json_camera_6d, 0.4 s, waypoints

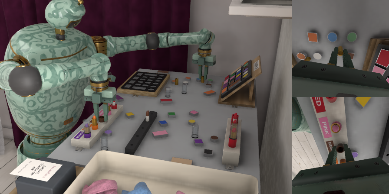R -170 78 1221, 0 92 39, 98 8 -20, 24. L 298 -105 1660, 1 92 40, 86 19 -46, 17. Base. Camera 590, 0 -92 -39
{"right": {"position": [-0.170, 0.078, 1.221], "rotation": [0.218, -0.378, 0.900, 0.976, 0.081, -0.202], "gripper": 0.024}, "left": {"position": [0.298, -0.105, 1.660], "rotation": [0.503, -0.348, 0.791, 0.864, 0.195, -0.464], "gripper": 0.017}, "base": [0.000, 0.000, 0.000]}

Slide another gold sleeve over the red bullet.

{"right": {"position": [-0.170, 0.078, 1.221], "rotation": [0.218, -0.378, 0.900, 0.976, 0.083, -0.202], "gripper": 0.034}, "left": {"position": [0.297, -0.124, 1.652], "rotation": [0.503, -0.348, 0.791, 0.864, 0.195, -0.464], "gripper": 0.011}, "base": [0.000, 0.000, 0.000]}
